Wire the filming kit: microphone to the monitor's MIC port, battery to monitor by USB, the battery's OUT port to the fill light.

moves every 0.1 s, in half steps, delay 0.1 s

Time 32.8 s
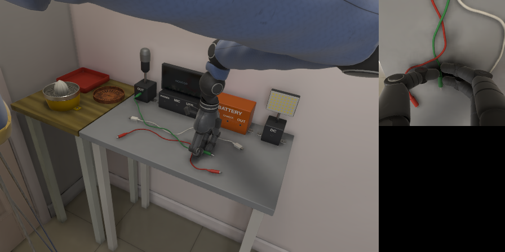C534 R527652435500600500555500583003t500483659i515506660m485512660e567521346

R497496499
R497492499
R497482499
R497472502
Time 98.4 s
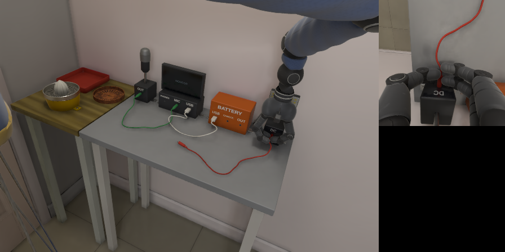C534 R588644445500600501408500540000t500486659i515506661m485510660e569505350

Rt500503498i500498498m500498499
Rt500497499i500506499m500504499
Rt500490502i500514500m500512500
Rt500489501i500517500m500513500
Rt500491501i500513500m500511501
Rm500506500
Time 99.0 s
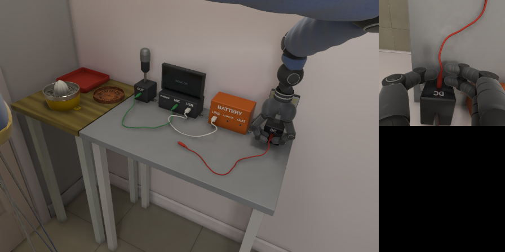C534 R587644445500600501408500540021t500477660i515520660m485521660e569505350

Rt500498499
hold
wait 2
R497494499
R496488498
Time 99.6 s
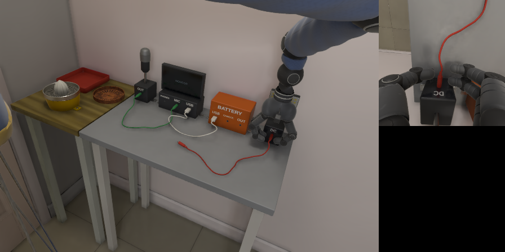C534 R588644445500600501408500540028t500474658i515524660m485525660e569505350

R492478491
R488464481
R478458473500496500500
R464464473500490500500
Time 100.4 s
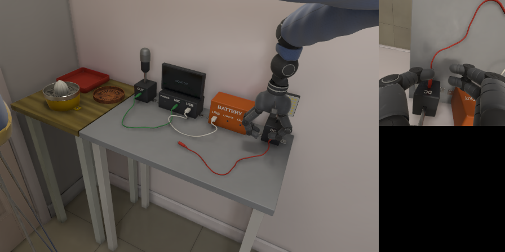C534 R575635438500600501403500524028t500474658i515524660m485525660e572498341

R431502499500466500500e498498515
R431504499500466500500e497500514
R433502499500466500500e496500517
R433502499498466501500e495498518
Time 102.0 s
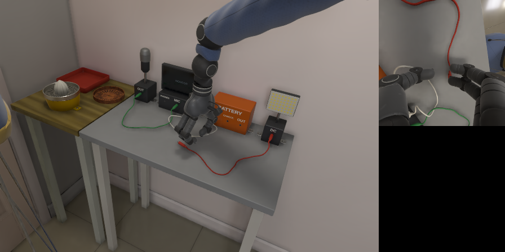C534 R518641438500600500428500431028t500474658i515524660m485525660e565498361

R471522499500492500500
R478514499
R488508500
hold
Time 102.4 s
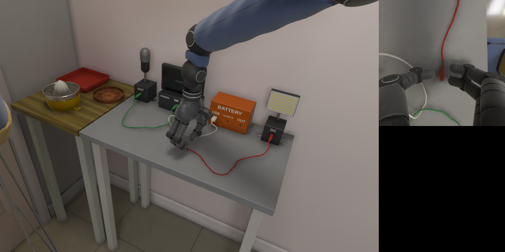C534 R513646438500600500432500427028t500474658i515524660m485525660e564501364

R497498499
hold
hold
R497498499500498500500
R498502501
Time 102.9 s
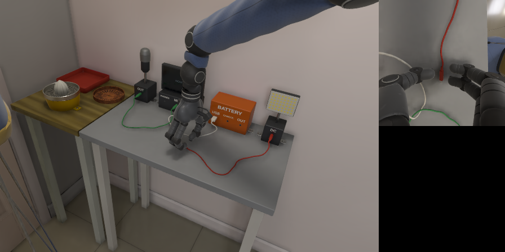C534 R513646438500600500432500427028t500474658i515524660m485525660e564501364

R498504501
R497506499
R499506498
R499506498500498500500
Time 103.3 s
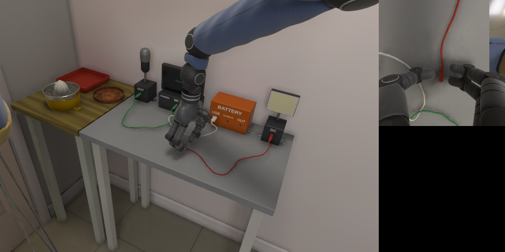C534 R513648438500600500432500426028t500474658i515524660m485525660e564502364

R497506499
R497506499
R497506499
R497508499
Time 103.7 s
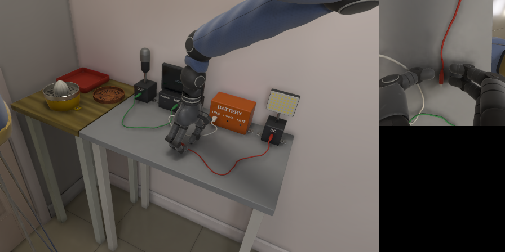C534 R513650438500600500433500426028t500474658i515524660m485525660e564503365

R497508499
R497506499
R497504499
R497504499
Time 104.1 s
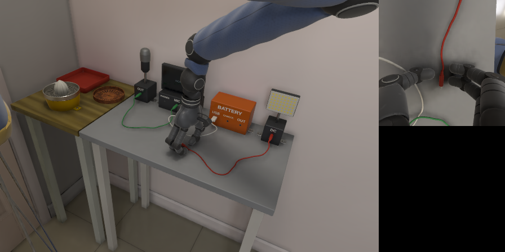C534 R513652438500600500433500426028t500474658i515524660m485525660e563505365

R497506499
R497506499
R497496499
Rt500500501
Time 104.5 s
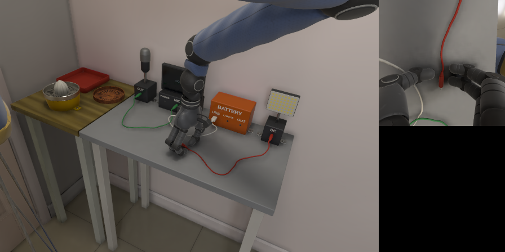C534 R513653438500600500433500426028t500474658i515524660m485524660e563505365

hold
hold
R497498499
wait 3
R497500499t500501500
hold
hold
Rt500505500i500495500m500495500
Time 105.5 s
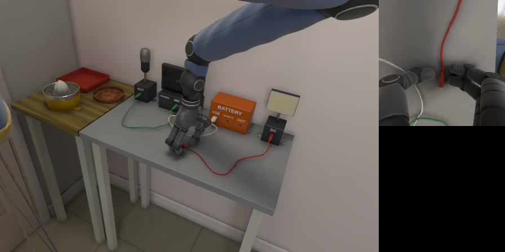C534 R513652438500600500433500426028t500474658i515525660m485525660e563505365

hold
Ri500495500
Rt500503500i500495500m500495500
Ri500495500m500495500
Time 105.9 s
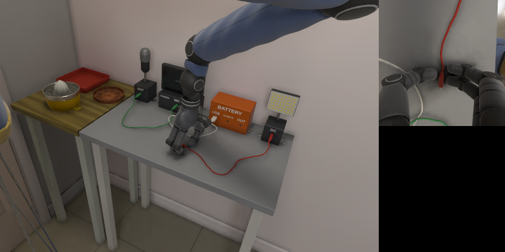C534 R513652438500600500433500426018t500479658i515519660m485519660e563505365

Rt500503500i500495500
Rt500503500i500495500m500495500
Rt500503500i500495500m500495500
Rt500503500i500496500
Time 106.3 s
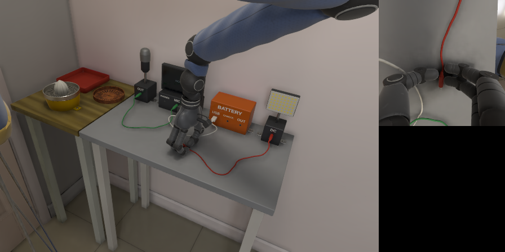C534 R513653438500600500433500426008t500483658i515513660m485514660e563505365

Rt500504500i500496500m500495500
Ri500496500m500496500
Rt500499500i500496500m500500501
Ri500495500m500501500
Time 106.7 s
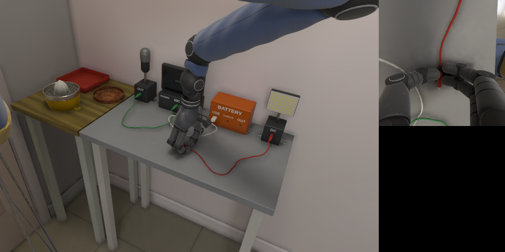C534 R513652438500600500433500426003t500485658i515509660m485510660e563505365

Ri500495500
Ri500495500
Rt500502500i500500499m500499500
Rt500504499i500499499m500497499
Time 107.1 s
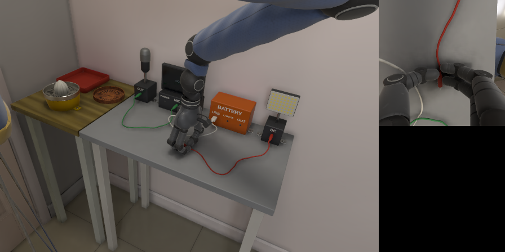C534 R513652438500600500433500426003t500483658i515505660m485511660e563505365

hold
R497496499
R497492499t500503499m500497499
R498484501i500498499
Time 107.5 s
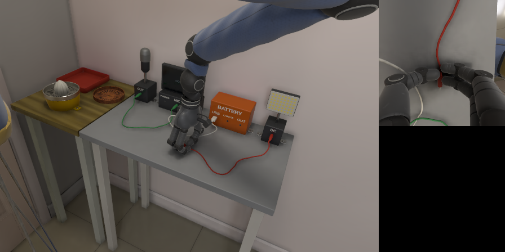C534 R513652438500600500433500426002t500484658i515507660m485511660e563505365

R498474501
R497466499t500503499
R497460499
R498466501
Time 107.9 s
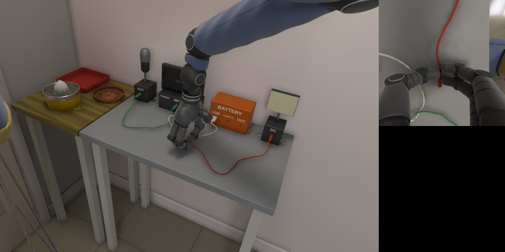C534 R513646437500600500433500426001t500485658i515507660m485510660e564501363

R498482501
Rm500497499
hold
hold
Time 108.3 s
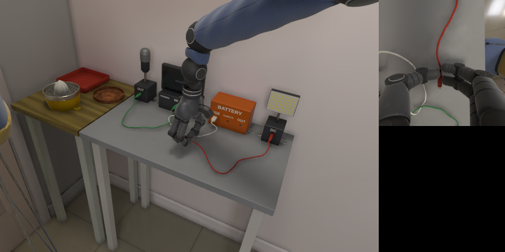C534 R513644438500600500433500426001t500485658i515507660m485510660e565500363

R506490501500502500500i500497498
R518480503500508500500t500504498
R533470508500516500500
R544466510500524500500e509482477
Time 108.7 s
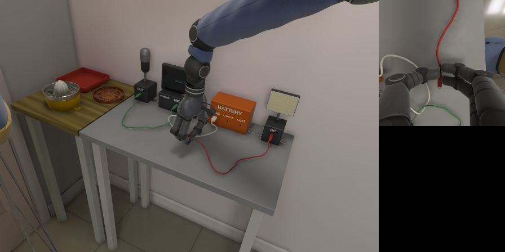C534 R517640438500600500428500430001t500485658i515507660m485510660e566498360

R548470512502530499500e507486481
R542478511500532500500e507494481
R534488509499534498500e504506488
R531494509499534498500e504506488
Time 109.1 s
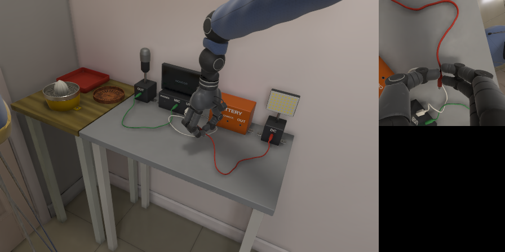C534 R527636441500600500414500450001t500485658i515507660m485510660e567496357

R529498505500534500500
R529498505500536500500
R529496508499534498500
R526498507499534498500
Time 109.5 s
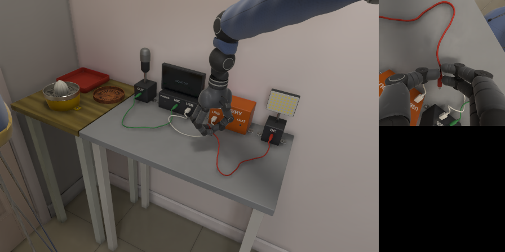C534 R534636442500600500403499474001t500485658i515507660m485510660e568497354

R529498508501534497500
R529496508502534499500
R529496505500536500500
R529498505499536498500e499510498
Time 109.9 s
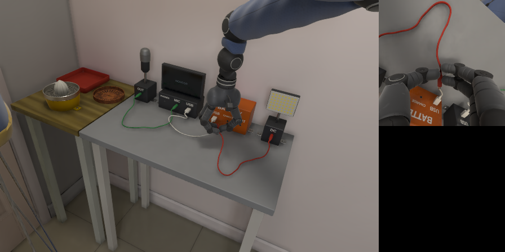C534 R541636444500600500400500501001t500485658i515507660m485510660e568500352

R529498508499534498500e499508498
R527498509502534499500e501508497
R528502506500532500500
R528502511500528500500
